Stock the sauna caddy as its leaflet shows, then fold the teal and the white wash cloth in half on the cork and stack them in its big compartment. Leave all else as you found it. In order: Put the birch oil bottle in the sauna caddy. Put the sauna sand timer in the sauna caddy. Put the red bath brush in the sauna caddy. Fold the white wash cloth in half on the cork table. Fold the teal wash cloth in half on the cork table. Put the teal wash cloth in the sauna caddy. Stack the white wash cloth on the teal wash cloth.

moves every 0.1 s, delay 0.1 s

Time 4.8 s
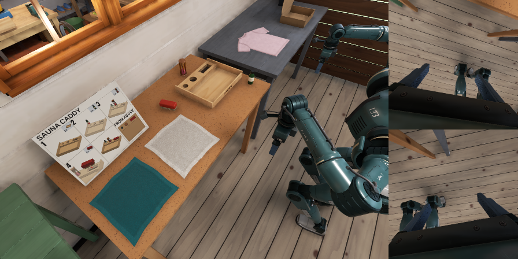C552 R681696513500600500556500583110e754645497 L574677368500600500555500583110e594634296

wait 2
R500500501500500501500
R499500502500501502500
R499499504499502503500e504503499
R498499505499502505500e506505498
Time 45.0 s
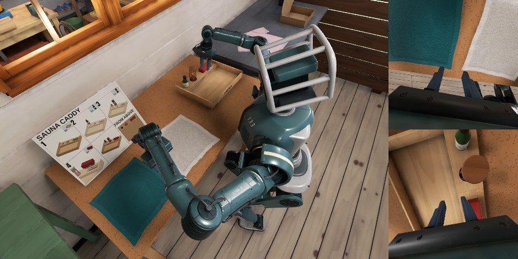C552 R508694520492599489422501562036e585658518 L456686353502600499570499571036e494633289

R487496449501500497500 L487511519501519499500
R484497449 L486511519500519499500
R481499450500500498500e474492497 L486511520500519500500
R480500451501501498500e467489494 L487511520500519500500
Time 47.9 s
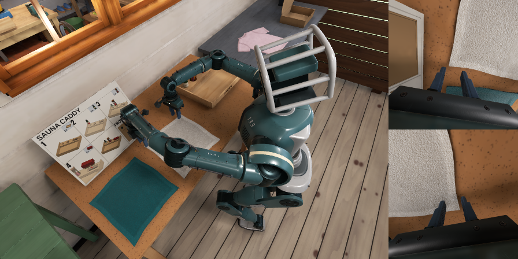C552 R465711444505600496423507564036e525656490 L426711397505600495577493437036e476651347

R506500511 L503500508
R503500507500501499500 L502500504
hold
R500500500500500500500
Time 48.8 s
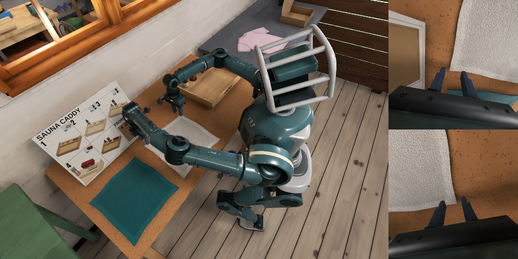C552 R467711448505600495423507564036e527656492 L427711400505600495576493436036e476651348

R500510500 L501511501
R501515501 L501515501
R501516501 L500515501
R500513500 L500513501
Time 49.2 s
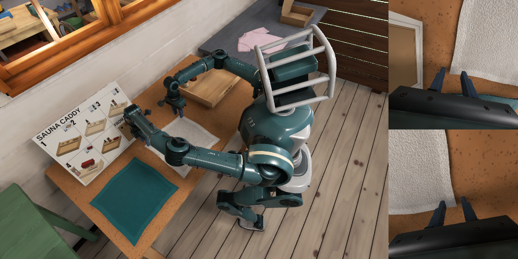C552 R467717448505600495423507564036e527659492 L428717401505600495576493436036e476654349

R500510500 L500510500
R500506500 L500506499e500500500
Le500498501
hold
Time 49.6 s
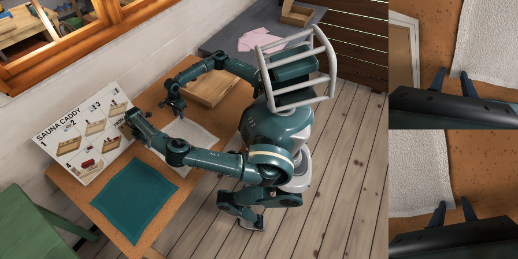C552 R467718448505600496423507564036e527660492 L428719400505600495576493436036e476655349

hold
L500502501
L500504501
hold
hold
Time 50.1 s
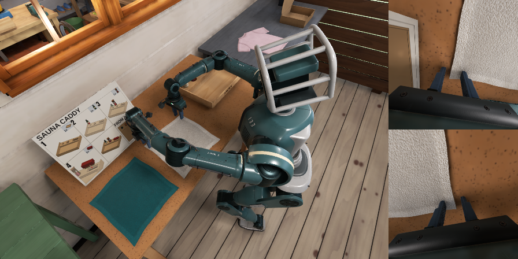C552 R467718448505600496423506564036e527660492 L428720401505600495576493436036e476655349

hold
R501504499500500499493 L500502499500500500493
R503502498500500499485 L502502498500500500486
R503502497 L503501497
R501502499500500501490 L501502498501500500488
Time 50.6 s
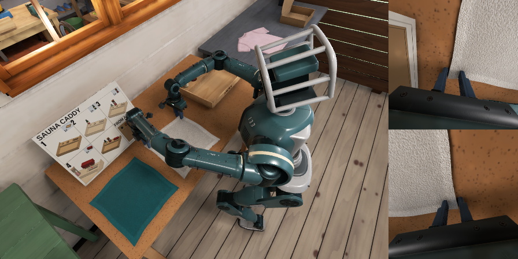C552 R468718447506600496423507564022e527660492 L429720400505600495576493436022e476655347

R502502499 L501502498
R503502498500500500492 L503502498500500499492
R503502498 L503502497
R504503497500500499495 L504503496
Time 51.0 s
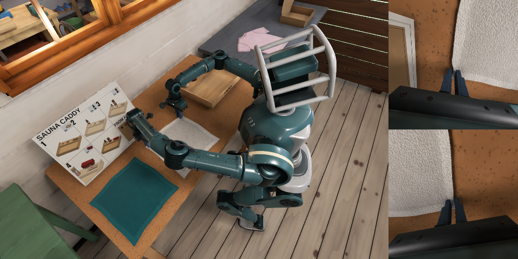C552 R469718447505600496423506564009e527659493 L429720400505600496576493436008e475654345

R505503497500500499495 L504503496
R506504496 L503503496
L502503497
L501502498
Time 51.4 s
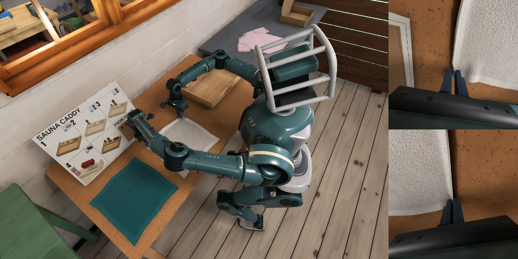C552 R470717446504600496423506564003e528659493 L431720398505600496576494436008e475654343

R501505500 L500501499
R502503499 L500499498
R503499498501500500500e502495501 L502496497500499501500
R505494496502500502500e502491501 L504491496502499503500e499489485
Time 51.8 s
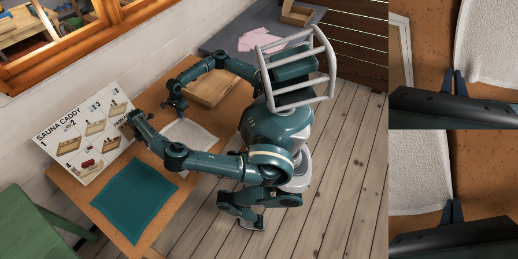C552 R470716446504600496423506564003e528658493 L431719398505600496577494436006e475653342

R508485494504500504500 L507483494504500504495e500483476
R509477493505500506500 L509478492505500505500e501481471
R507480494504500505500 L508481493504500505500
R505486496503500503500 L505486496503500504500
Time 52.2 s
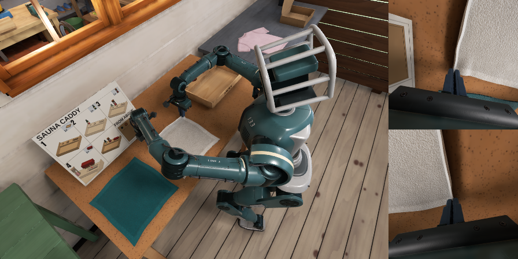C552 R474709443497600502423496564003e529653494 L434711395497600502577503436002e475646331

L503494499
hold
R500500500 L500500500
hold
hold
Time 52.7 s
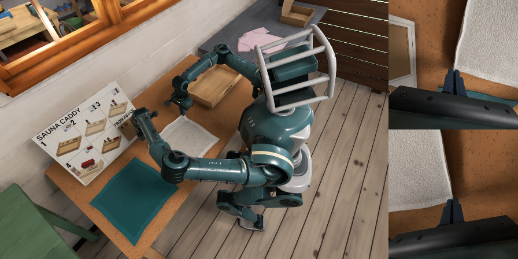C552 R474707442496600503423495564003e529652494 L435709395496600503577505436002e476645329

hold
R504495496500500501500 L504495496
R509488491501500502500 L510489491501500501500
R518479484502500502500 L518480483502500502500
R525474477503500503500 L526475477503500503500
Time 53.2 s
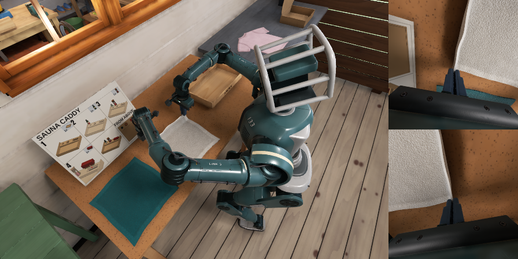C552 R477704440494600504423493564003e530649494 L438706392495600504577507436002e477642322

R530475472503500504500 L531476473503500504500e515482456
R532482471504500504500 L534482471503500504500
R534493470505500505500e494482486 L536493469504500504500
R535502468505500506500e490484481 L536504468505500505500
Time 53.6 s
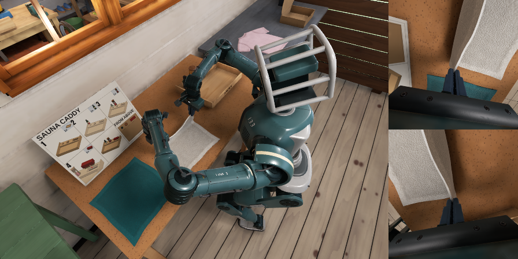C552 R490695428488599510424485563003e528641489 L451696381488599509576515437002e484637302

R534511469505500505500e486489477 L535513469505500505500
R532517472504500505500 L533518472505501505500
R529522474504500504500 L530522474504501504500
R527524476503500504500 L528525476503500503500
